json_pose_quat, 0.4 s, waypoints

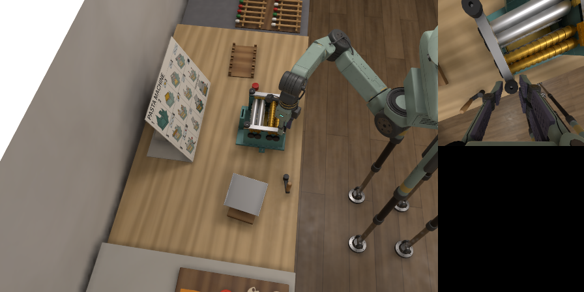R 635 84 145, 0 1 -100, -40 -92 0, 31. Base. Camera 704 968 1387, 11 -52 -85, -99 -17 -2
{"arm": {"position": [0.635, 0.084, 0.145], "rotation": [0.003, -0.979, 0.206, 0.001], "gripper": 0.031}, "base": [0.000, 0.000, 0.000]}

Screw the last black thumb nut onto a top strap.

{"arm": {"position": [0.633, 0.084, 0.145], "rotation": [0.001, -0.962, -0.274, -0.002]}}
